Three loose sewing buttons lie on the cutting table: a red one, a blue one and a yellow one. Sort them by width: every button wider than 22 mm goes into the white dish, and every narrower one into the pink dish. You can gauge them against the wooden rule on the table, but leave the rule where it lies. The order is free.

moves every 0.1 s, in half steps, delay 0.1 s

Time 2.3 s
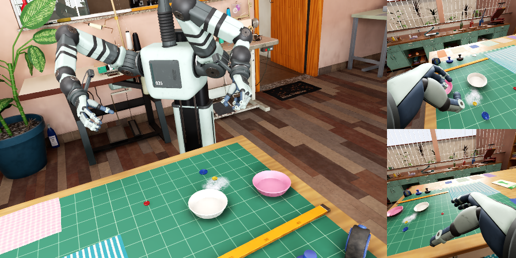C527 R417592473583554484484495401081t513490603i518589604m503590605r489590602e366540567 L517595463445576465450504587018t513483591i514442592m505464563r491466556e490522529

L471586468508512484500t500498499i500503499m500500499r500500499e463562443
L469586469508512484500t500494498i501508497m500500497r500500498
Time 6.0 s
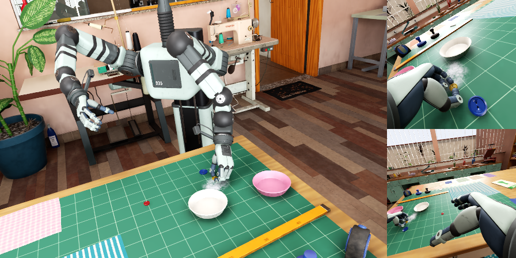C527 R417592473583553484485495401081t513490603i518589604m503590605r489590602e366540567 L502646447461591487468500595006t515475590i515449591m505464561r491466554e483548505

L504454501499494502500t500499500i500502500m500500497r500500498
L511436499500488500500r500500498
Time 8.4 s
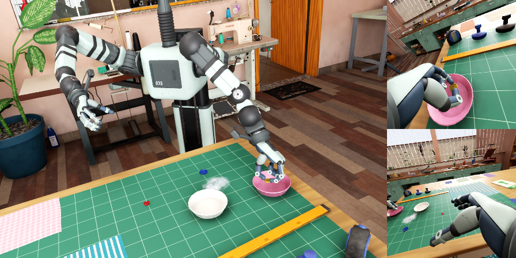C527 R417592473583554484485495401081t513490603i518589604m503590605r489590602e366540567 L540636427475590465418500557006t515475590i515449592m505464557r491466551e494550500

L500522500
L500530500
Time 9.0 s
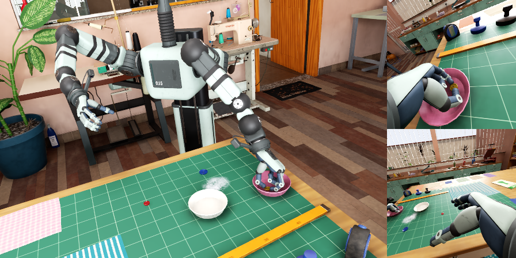C527 R417592472583554484485495401081t513490603i518589604m503590605r489590602e366540567 L540644427475590465418500557006t515475590i515449592m505464557r491466551e495555498

hold
hold
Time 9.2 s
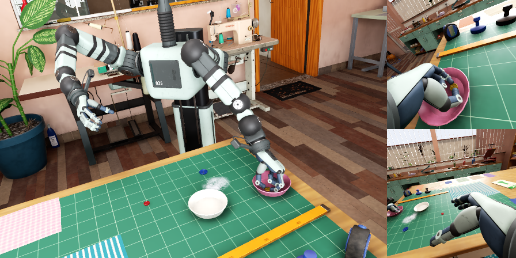C527 R417592473583554484485495401081t513490603i518589604m503590605r489590602e366540567 L540644427475590465418500557006t515475590i515449592m505464557r491466551e495555497

hold
Lt501495499i501506497e513496499
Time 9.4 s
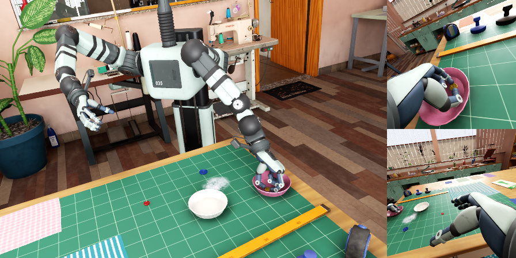C527 R417592473583554484485495401081t513490603i518589604m503590605r489590602e366540567 L540644427475590465418500557006t515475590i515449592m505464557r491466551e495555497

Lt502491497i502509495r500499499e537478501
Lt502486494i503514492m500499498r500499498e557468503
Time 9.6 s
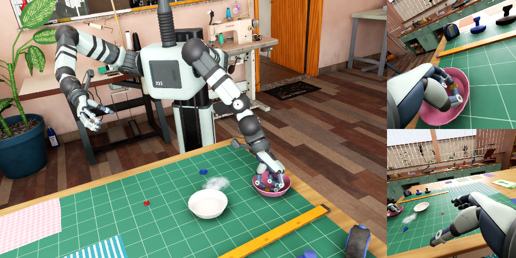C527 R417593473583553484485495401081t513490603i518589604m503590605r489590602e366540567 L540644427476590465418500557005t515475590i515449592m505464557r491466551e496554498

L500500500t502483492i504516489m500500498e567468503
L498498499t501487494i503513492m500500498r500499498e571474504
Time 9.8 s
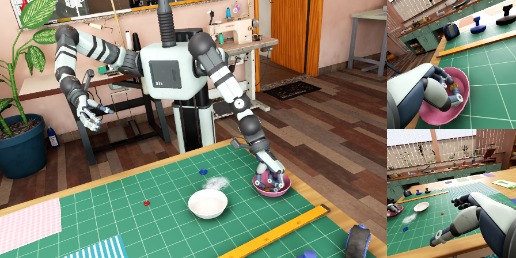C527 R417592473583553484485495401081t513490603i518589604m503590605r489590602e366540567 L540644427476590465418500557006t516474590i515449592m505463556r491465550e501551498

L498498499t500489495i502512493m500500498r500499498e575480507
Lt500490496i502511494e577488508
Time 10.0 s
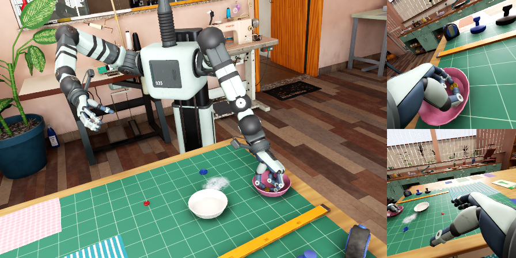C527 R417592473583554484485495401081t513490603i518589604m503590605r489590602e366540567 L540644427475590465418500557005t516474591i515449592m505463555r491464549e509547499

L499496502t500494498i502507497e566494507
L499492502t500499500i500501500m500500501r500500501
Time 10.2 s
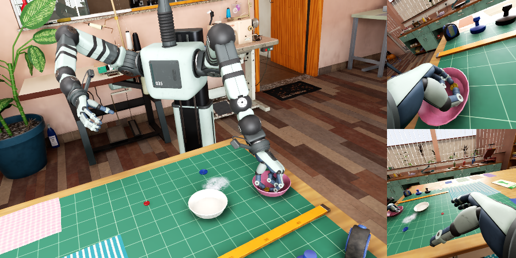C527 R417592473583554484485495401081t513490603i518589604m503590605r489590602e366540567 L540644427476591465418500557006t516475591i515450592m505463554r491464548e517546500

L499484502t500500499i500499500
L499472502t500501500
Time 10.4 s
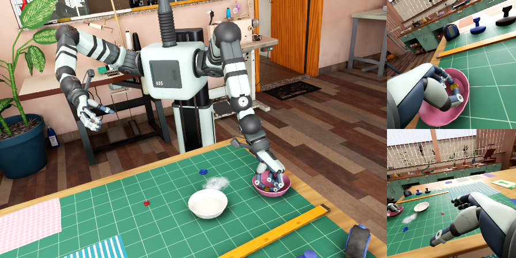C527 R417592473583554484485495401081t513490603i518589604m503590605r489590602e366540567 L540644427475591465418500557006t516475591i515450592m505463554r491464548e522545500

L495454505i500498500
L484430514t500502500i500498500
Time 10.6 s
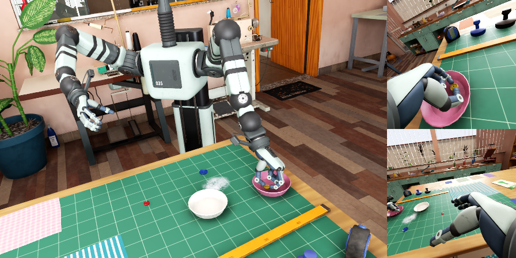C527 R417592472583554484485495401081t513490603i518589604m503590605r489590602e366540567 L540640427476591465418500557007t516475591i515449592m505463555r491464549e522543501

L464426528t499504500i499494500m500501503r500501503
L432448546t498507501i499492500m500500505r500501504
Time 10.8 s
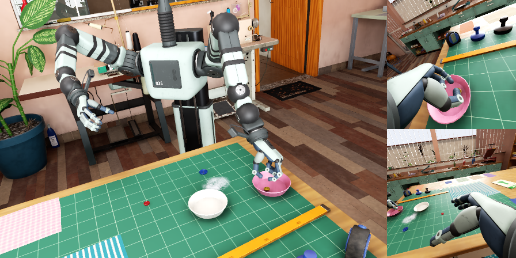C527 R417592472583554484485495401081t513490603i518589604m503590605r489590602e366540567 L538633428475590465418500557008t516476591i515447592m505463555r491464549e521538505

L409478561502500499500t498510501i499490500m500500505r500501504
L402494565i499492499m500500504r500501504
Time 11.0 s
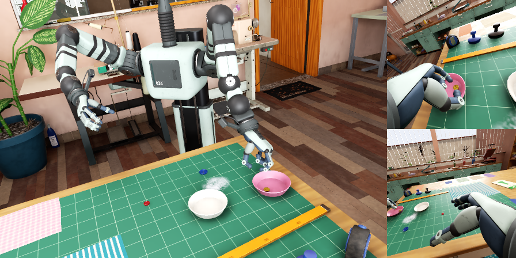C527 R417592473583554484485495401081t513490603i518589604m503590605r489590602e366540567 L530629433475590465418500557015t515481591i514442592m505464558r491465552e517533509

L402498565502500499500t499503499m500500503
L402500567
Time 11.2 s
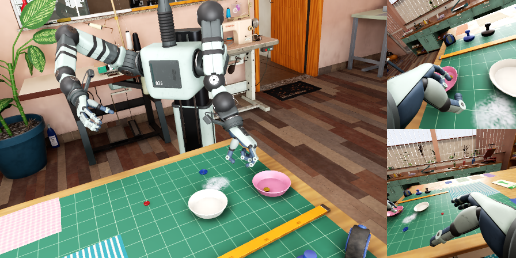C527 R417592473583553484485495401081t513490603i518589604m503590605r489590602e366540567 L519628440476591466418500557023t514486592i514437592m505464561r491466554e511529512

L404506566501500498500
L408520565502500499500
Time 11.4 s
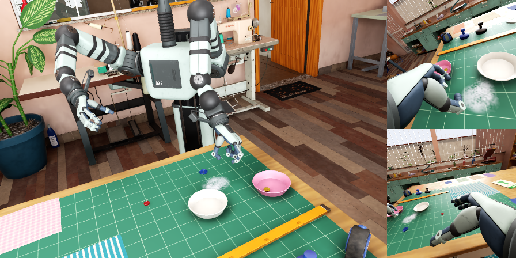C527 R417592473583554484485495401081t513490603i518589604m503590605r489590602e366540567 L509628446476591466418500557023t514486591i513435591m505464562r491466555e503527515

L421538556
L444554539
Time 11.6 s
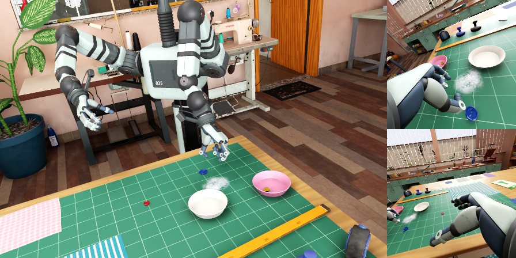C527 R417592473583553484485495401081t513490603i518589604m503590605r489590602e366540567 L500631453477591467418500557023t514485591i513435591m505463562r491466555e495528518

L467560524e462546473
L484550512e479540472
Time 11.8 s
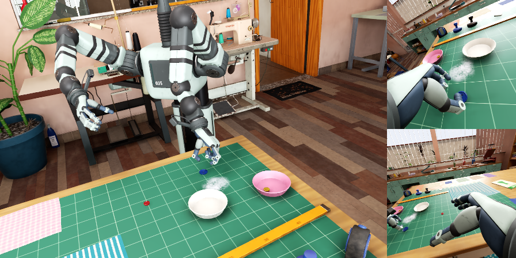C527 R417592473583553484485495401081t513490603i518589604m503590605r489590602e366540567 L494637456477592467418500557023t514485591i513435591m505463562r491466555e488531517

L494532507e489528479
L499514504
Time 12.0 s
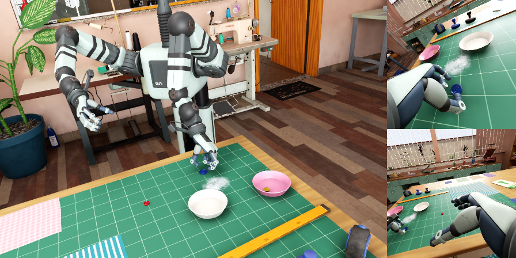C527 R417592472583553484485495401081t513490603i518589604m503590605r489590602e366540567 L493642457477592467418500557023t514485591i513435591m505463562r491466555e486535514

hold
L502498501
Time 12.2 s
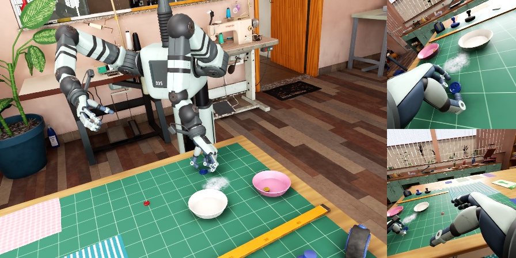C527 R417592473583554484485495401081t513490603i518589604m503590605r489590602e366540567 L493643457477591467418500557023t514485591i513435591m505463562r491466555e485536513

L502498501
hold
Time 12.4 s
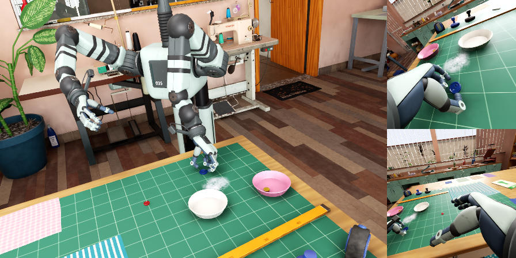C527 R417592473583553484485495401081t513490603i518589604m503590605r489590602e366540567 L493643457477591467418500557023t514485591i513435591m505463562r491466555e485536513

hold
L504498501
hold
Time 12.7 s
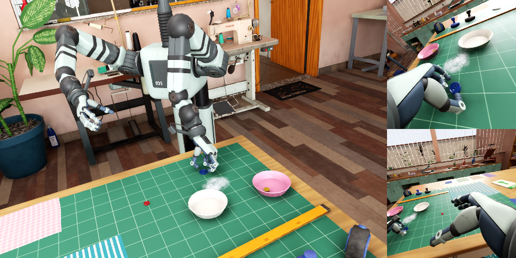C527 R417592473583553484485495401081t513490603i518589604m503590605r489590602e366540567 L493643457477591467418500557023t514485591i513435591m505463562r491466555e485536513

hold
hold
L500508500t500497500i500502501
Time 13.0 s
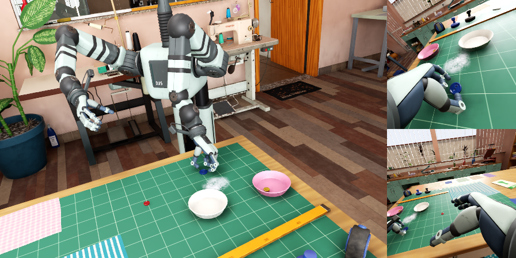C527 R417592473583553484485495401081t513490603i518589604m503590605r489590602e366540567 L493643457477591467418500557023t514485591i513435591m505463562r491466555e486536513

L500516500t500495500i500505501
L500516500
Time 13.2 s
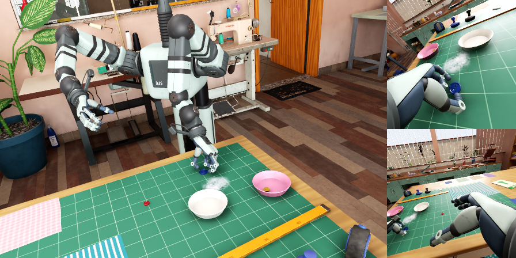C527 R417592473583553484485495401081t513490603i518589604m503590605r489590602e366540567 L493644457477591467418500557022t514484591i513436592m505463562r491466555e485537513

L500508500i501505500
L499504502500500500500i501505500
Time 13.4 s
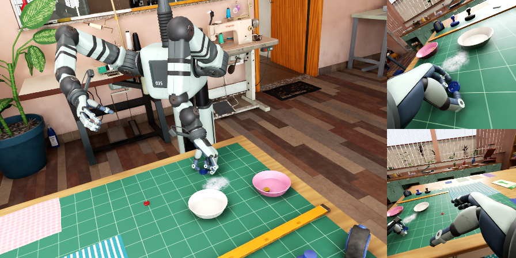C527 R417592473583553484485495401081t513490603i518589604m503590605r489590602e366540567 L493645457477591467418500557016t514481591i514440592m505463562r491466555e485538512

Lt501498500i501505500
Lt500498500i500505500
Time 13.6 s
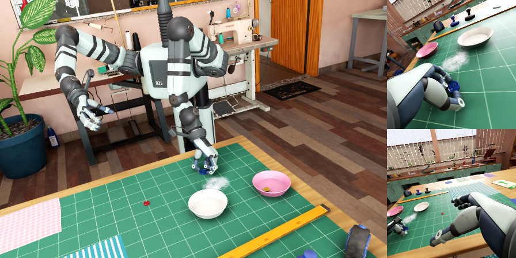C527 R417592473583553484485495401081t513490603i518589604m503590605r489590602e366540567 L493645457477591467418500557014t514480590i515443592m505463562r491466555e485539511

Lt500499500i499500500
Lt500499499i500502499
Lt500497499i501503499m500500497r500500498
L501500502
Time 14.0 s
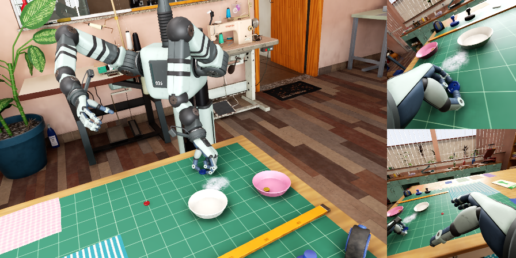C527 R417592473583553484485495401081t513490603i518589604m503590605r489590602e366540567 L493646457477591467418500557013t514480590i514444591m505463562r491466555e485539511

L501494502t500497499i501505499r500500498
L501482502i500504499m500500497r500500498
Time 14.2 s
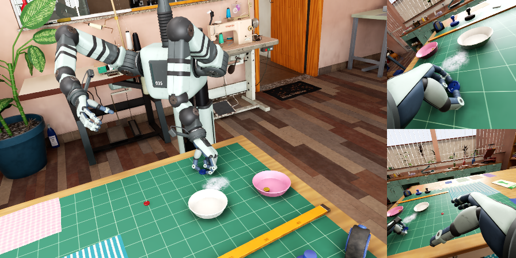C527 R417592473583553484485495401081t513490603i518589604m503590605r489590602e366540567 L493645457477592467418500557013t515479590i515444591m505463560r491466553e485539512

L500460500500502500500t499499499i500503499r500500498
L502442494500504500500r500500498
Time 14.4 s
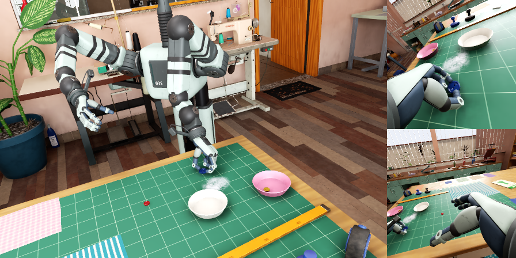C527 R417593472583553484485495401081t513490603i518589604m503590605r489590602e366540567 L493642457477592467418500557012t514479590i514444592m505463557r491466552e486535514

L502434468498512501500
L504440437498518501500
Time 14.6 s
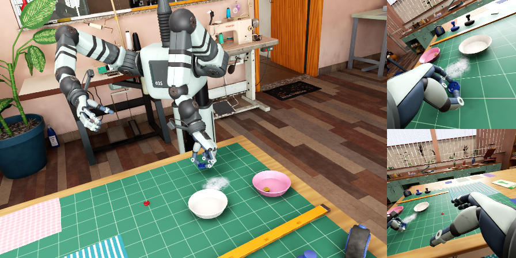C527 R417592473583553484485495401081t513490603i518589604m503590605r489590602e366540567 L493637456476592467419500559013t514479590i514444592m505463557r491466551e487533515

L507462411499522502500
L507486396499524502500
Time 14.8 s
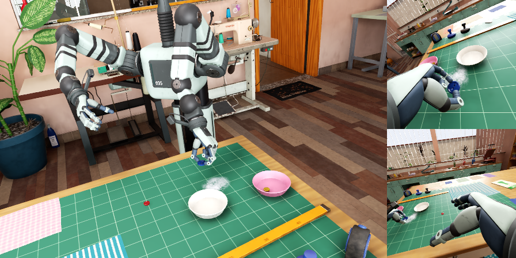C527 R417592473583553484485495401081t513490603i518589604m503590605r489590602e366540567 L493631448474591468424500564013t514479590i514444592m505463557r491466551e492530516

L506500392498524501500
L505504394497522503500
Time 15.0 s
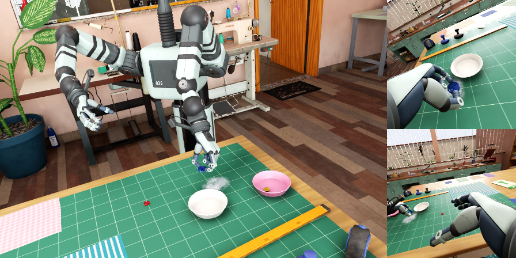C527 R417592473583553484485495401081t513490603i518589604m503590605r489590602e366540567 L494630437470591471430500571012t514479590i514444592m505463557r491466551e497531513

L505514402497520503500
L506524415498520501500i500504498r500499500
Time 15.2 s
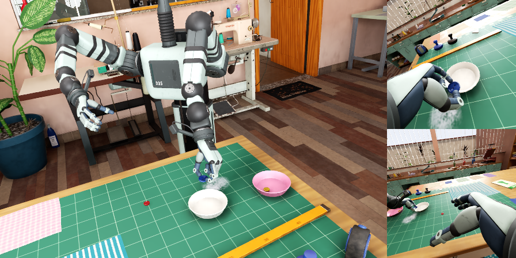C527 R417592472583553484485495401081t513490603i518589604m503590605r489590602e366540567 L494631426467591473435499576012t514479590i514444592m505463557r491466551e501536508

L505528441498514501500i501505498m500500499r500499499
L501524465t500497499i501506498
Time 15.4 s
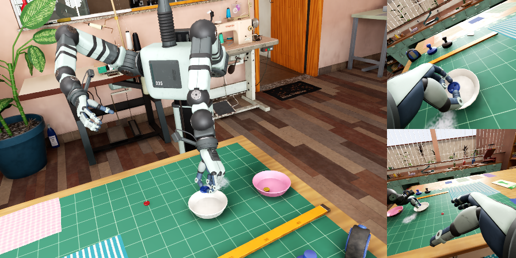C527 R417592473583554484484495401081t513490603i518589604m503590605r489590602e366540567 L495634417466591475441500580013t514479590i514444592m505463557r491465551e503542503

L500512485498502501500i501505498m500499498r500500499
Lt500498500i500504499m500500499
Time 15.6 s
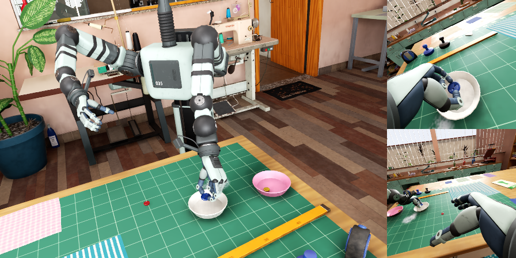C527 R417592472583554484485495401081t513490603i518589604m503590605r489590602e366540567 L495637414465590475442500581013t514479591i515444592m505463556r491465550e504546500

Lt500498499m500500501
L499498504500500500500r500500501
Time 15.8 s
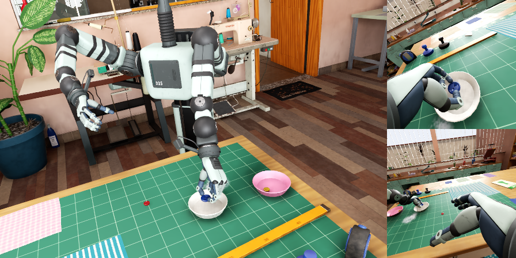C527 R417592473583554484485495401081t513490603i518589604m503590605r489590602e366540567 L495637414465590475442500581013t514479591i514445592m505463555r491465549e504546500

hold
L499500502
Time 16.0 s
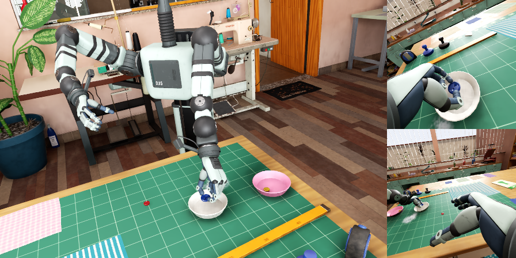C527 R417592473583554484485495401081t513490603i518589604m503590605r489590602e366540567 L495637414465590475442500581012t514479591i514444592m505463557r491465550e504546500

L498510501
L498520501
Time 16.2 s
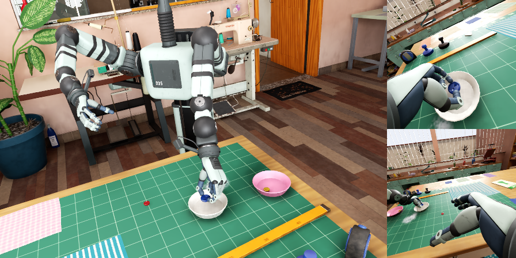C527 R417592473583553484485495401081t513490603i518589604m503590605r489590602e366540567 L495637414465590475442500581012t514479591i514444592m505463557r491465550e504546500

L498528501
L498528499
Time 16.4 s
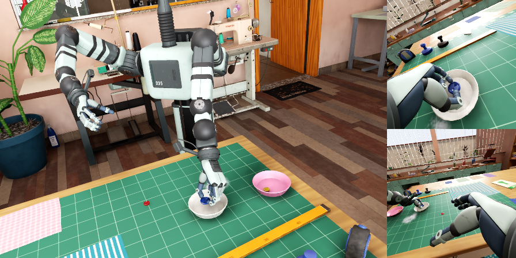C527 R417592473583553484485495401081t513490603i518589604m503590605r489590602e366540567 L494640414465590475442500581012t514479591i514444592m505463557r491465550e504548499

L498522499
L499514502
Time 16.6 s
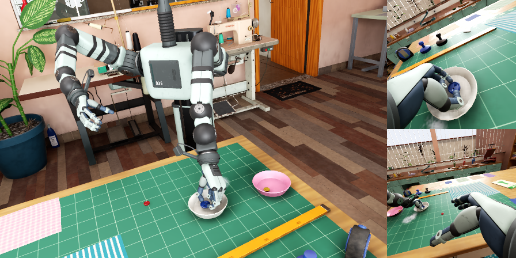C527 R417592473583554484485495401081t513490603i518589604m503590605r489590602e366540567 L494643413465590475442500582012t514479591i514444592m505463557r491465550e503551497

hold
hold
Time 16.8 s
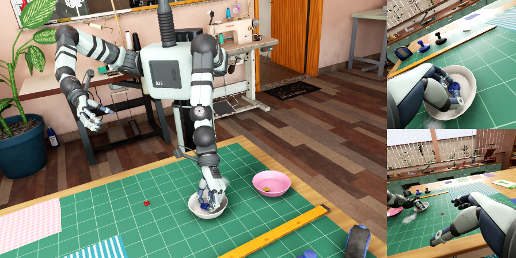C527 R417592473583554484485495401081t513490603i518589604m503590605r489590602e366540567 L494644413465590475442500581012t514479591i514444592m505463557r491465550e503552497

hold
L501500502
Lt500499499i501503499
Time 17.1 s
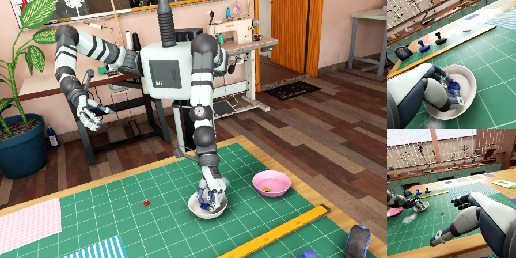C527 R417592473583554484485495401081t513490603i518589604m503590605r489590602e366540567 L494644414465590475442500581012t514479591i514444592m505463557r491465550e503552497

L501496502i500501500
L501490502t500501500i500499500
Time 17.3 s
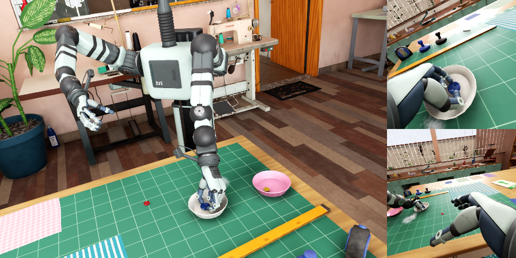C527 R417592473583553484485495401081t513490603i518589604m503590605r489590602e366540567 L494644414465590475442500581013t514479591i515444592m505463557r491465550e503552497

L501480502
L499466502t500502500i500499500
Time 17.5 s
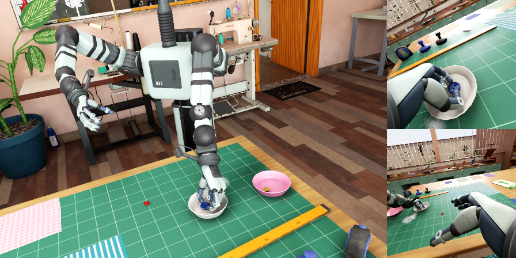C527 R417592473583554484485495401081t513490603i518589604m503590605r489590602e366540567 L494643414465590475442500581013t514479591i514444592m505463557r491465550e503551497

L493444504500504500500t499503500i499496500m500500502r500501502
L481430508500508500500t500502500m500500504r500501503
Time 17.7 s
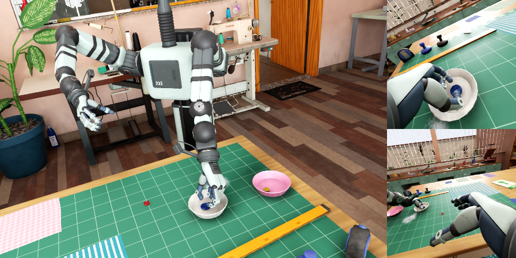C527 R417592473583554484485495401081t513490603i518589604m503590605r489590602e366540567 L494639414465590475442500582014t514480591i514443592m505463557r491465551e504549498

L453438512500512500500m500500504r500501504
L424462521500516500500i500499499m500500503
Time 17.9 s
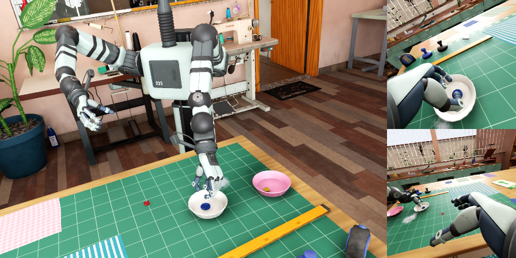C527 R417592473583554484485495401081t513490603i518589604m503590605r489590602e366540567 L491632414464590476445500583017t514482591i514440592m505463559r491466553e504544501

L405482524500518500500t500499499m500500502
L398494525500518500500r500500501
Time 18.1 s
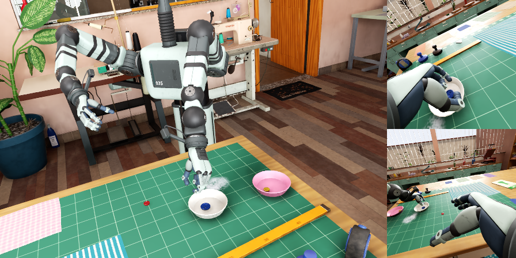C527 R417592473583554484485495401081t513490603i518589604m503590605r489590602e366540567 L482629417462590478450500587018t514482591i514440592m505463561r491466555e501542503

L398500525500518500500
L402506526500518500500
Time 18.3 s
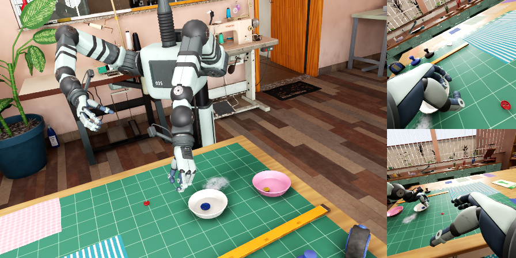C527 R417592473583553484485495401081t513490603i518589604m503590605r489590602e366540567 L471629419461590481456500590017t514481590i514440591m505463562r491466555e497541504

L411522524500518500500e452524502
L424540521500518500500e456536495
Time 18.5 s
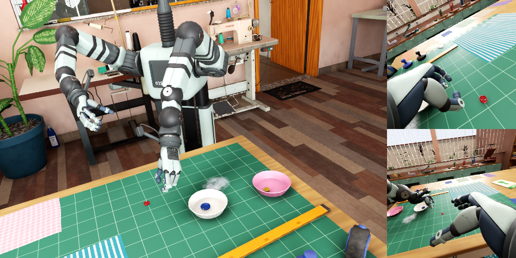C527 R417592473583553484485495401081t513490603i518589604m503590605r489590602e366540567 L461630421460590484462500592017t514481590i514440591m505463562r491466555e492542505

L446552515499512502500
L468554510499506502500
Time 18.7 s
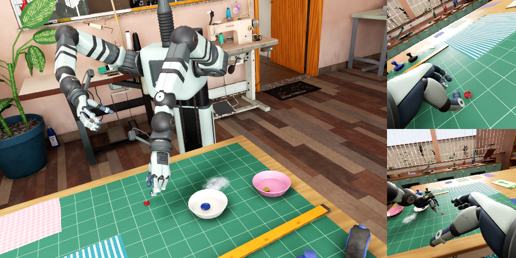C527 R417592473583553484485495401081t513490603i518589604m503590605r489590602e366540567 L452636424459590486468500595017t514481590i514440591m505463562r491466555e486547505

L486544507
L495528505500502500500
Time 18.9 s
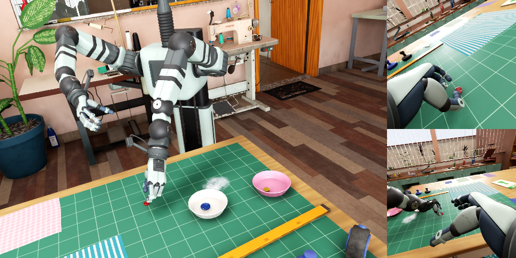C527 R417592473583553484485495401081t513490603i518589604m503590605r489590602e366540567 L451640424459590487469500595017t514481590i514440591m505463562r491466555e485549504

L499512504
L501504502
